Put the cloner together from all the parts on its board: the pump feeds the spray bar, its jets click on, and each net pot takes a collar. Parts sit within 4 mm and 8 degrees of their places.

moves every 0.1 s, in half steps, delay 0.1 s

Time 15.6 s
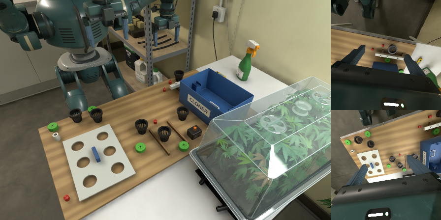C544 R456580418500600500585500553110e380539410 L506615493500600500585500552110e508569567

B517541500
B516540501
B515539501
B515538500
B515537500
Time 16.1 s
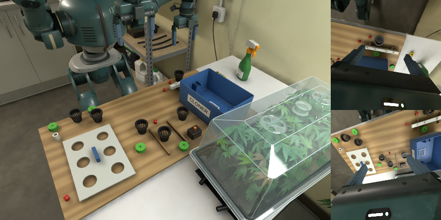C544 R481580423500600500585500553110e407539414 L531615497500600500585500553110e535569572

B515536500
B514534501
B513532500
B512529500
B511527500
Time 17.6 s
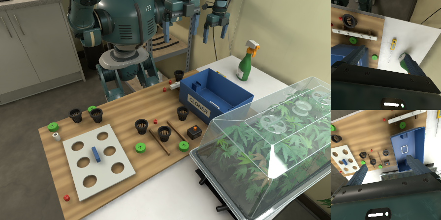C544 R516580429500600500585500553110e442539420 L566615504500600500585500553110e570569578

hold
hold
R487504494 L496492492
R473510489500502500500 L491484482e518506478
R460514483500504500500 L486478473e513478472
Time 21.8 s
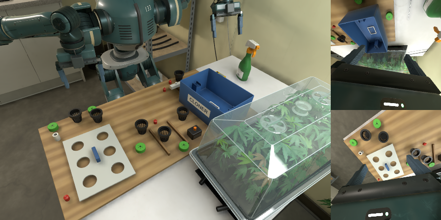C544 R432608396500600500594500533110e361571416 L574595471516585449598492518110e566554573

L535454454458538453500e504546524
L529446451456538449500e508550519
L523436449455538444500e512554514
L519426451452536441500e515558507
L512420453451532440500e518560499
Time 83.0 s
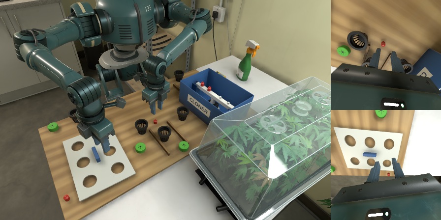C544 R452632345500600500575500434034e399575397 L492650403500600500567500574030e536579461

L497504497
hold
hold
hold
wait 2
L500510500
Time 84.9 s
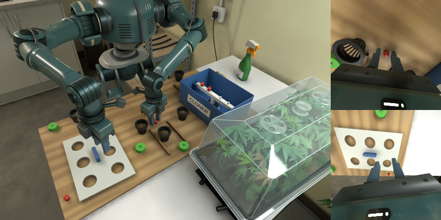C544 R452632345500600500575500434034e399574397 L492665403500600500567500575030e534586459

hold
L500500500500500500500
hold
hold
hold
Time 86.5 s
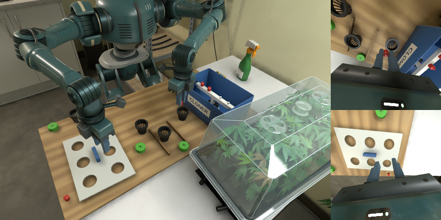C544 R452632345500600500575500434034e399574397 L521637406500600499566500575015e555571472

L602460510
L609480511e535494536
L612500511e532504531
L611516512502500501500e528514525
L606530511
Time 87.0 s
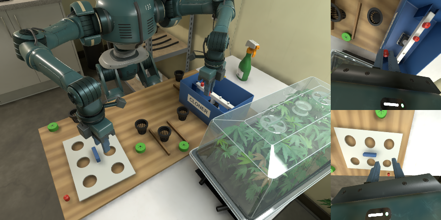C544 R452632345500600500575500434034e399574397 L549629409500600499566500575015e565568482

L591530509
L565522506
L536512503
L516506503
L504502501
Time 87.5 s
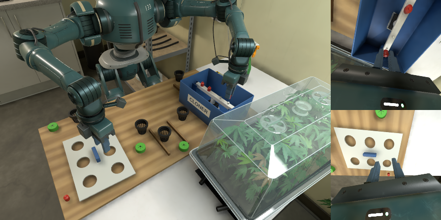C544 R452632345500600500575500434034e399574397 L570635411500600500566500575015e569573486

hold
L500500500
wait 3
L501508498
L501518498497500500500
L500524500
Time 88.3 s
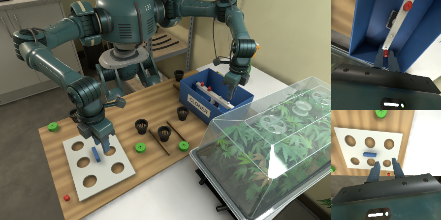C544 R452632345500600500575500434034e399574397 L570637411500600499566500575015e569574486

L502522501
L500518500
L500514500
L500512500
L500510500
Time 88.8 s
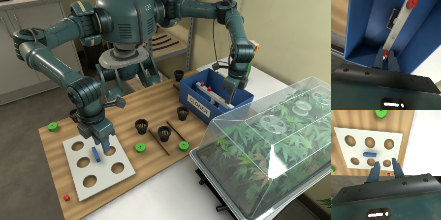C544 R452632345500600500575500434034e399574397 L570641411500600499566501575015e570576486

hold
hold
hold
L500508500
L500516500
L500520500
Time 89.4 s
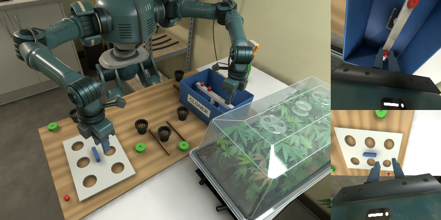C544 R452632345500600500575500434034e399574397 L570642411500600499566501575015e570577486

L500526500
L500530500
L500530500
L500532500
hold
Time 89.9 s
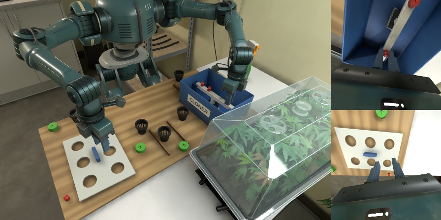C544 R452632345500600500575500434034e399574397 L570643411500600498566501575015e570577486

hold
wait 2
L500514500
L500502500
L500494500
L500490500
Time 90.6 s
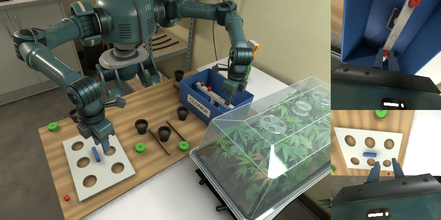C544 R452632345500600500575500434034e399574397 L570643411500600499566501575015e570577486

hold
hold
L500498500
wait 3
L500506500
L500512500
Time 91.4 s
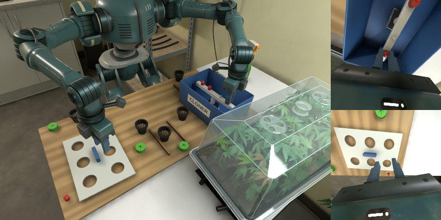C544 R452632345500600500575500434034e399574397 L570642411500600499566501575015e570577486

hold
L500504500
hold
hold
R489508488496500502496 L500502500502500501513
R473518476493500505500
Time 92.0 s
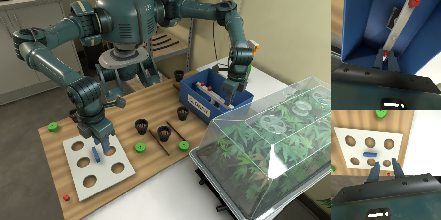C544 R452632345500600500575500434034e399574397 L570643411500600499566501575015e570578486

R453532457488500511500
R438540440483500515500 L497498500
R426546430482500516500 L499486502
R424548429480500515500 L503470503
R424548431479500517500 L510452510
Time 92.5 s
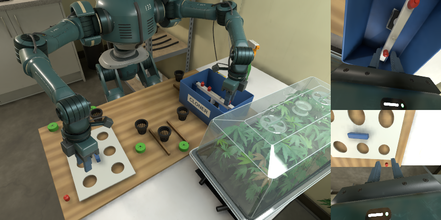C544 R437642331488599487575500434030e398577397 L570642411500600499566501575028e570577486

R429544435482500516500 L517444524
R448532450486500512500 L534450548
R467520468489500507500 L548464564e534474563
R484510485493500505500 L557480576
R493504492 L559492580
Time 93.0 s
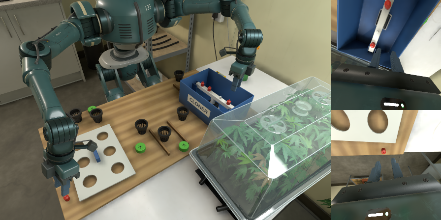C544 R423650318478594475575500433030e399584396 L580629424500600499566501575028e577570499

L559500583
R500500500 L559502583
L559506580503500500500
L554510574
L539510554
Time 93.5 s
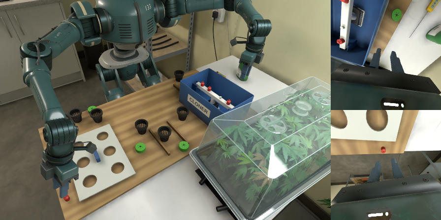C544 R423651318477594474575500433030e399584396 L595631445500600500566500575028e584572519

L524506534
L513504516
L505502507
hold
L500500500
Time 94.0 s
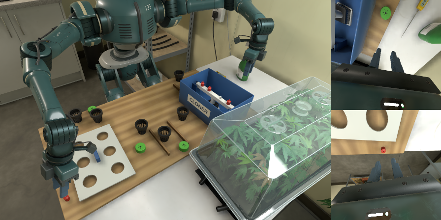C544 R423651318477594474575500433030e399584396 L599632450500600500566500575028e585573524

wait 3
R497510503
R497526507
R496554505
R499574502
R500562500
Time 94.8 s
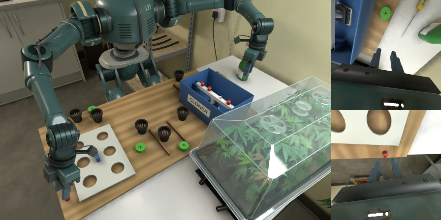C544 R422661318477594474575500433030e400588396 L599632450500600500566500575028e585573524

R500534500
R502512501
hold
R500500500
hold
hold
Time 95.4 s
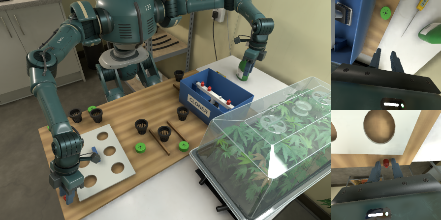C544 R422665318477594474575500433030e401591396 L599632450500600500566500575028e585573524

hold
R500500500500500500470
hold
hold
hold
hold
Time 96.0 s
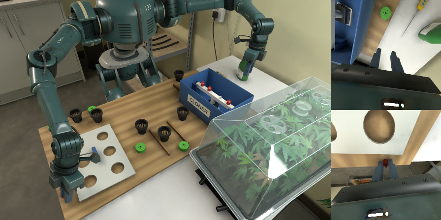C544 R422665318477594474575500433015e401591396 L599632450500600500566500575028e585573524

hold
R502492501
R505476504500498500500
R517458511500494500500e487468500
R534448525500488500500e481456505
R556452539500482500500 Le499494502
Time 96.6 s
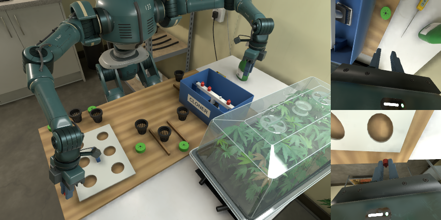C544 R426658321478594473578500437015e398585396 L599632450500600500566500575028e585573524

R574464555500476500500
R585472560500474500500
R588478563501472498500
R590478564503472500500
R588478566502472501500
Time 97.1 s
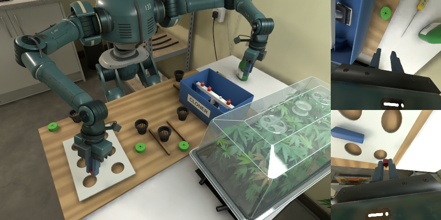C544 R445651335485594469589500455015e397579397 L599632450500600500566500575028e585572524

R590478564500472500500
R590480564500470500500
R588480563501470498500
R588478563501472498500
R588478566500472500500e546480501
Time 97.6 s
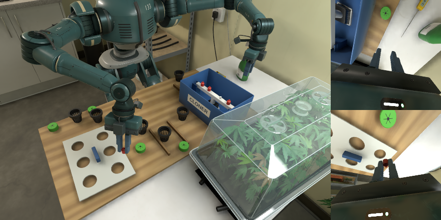C544 R471644353494594466598500482015e406574396 L599632450500600500566500575028e585572524

R588480566500472500500
R588480563500472500500
R588478563500472500500
R588478566500470500500
R590478564501470498500
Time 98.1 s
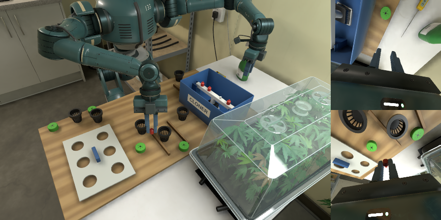C544 R495639370503594465600500508015e420571397 L599632450500600500566500575028e585572524

R590480564501472498500
R590480564500472500500
R590480564500472500500e572488522
R588478566500472500500
R587478565500472497500
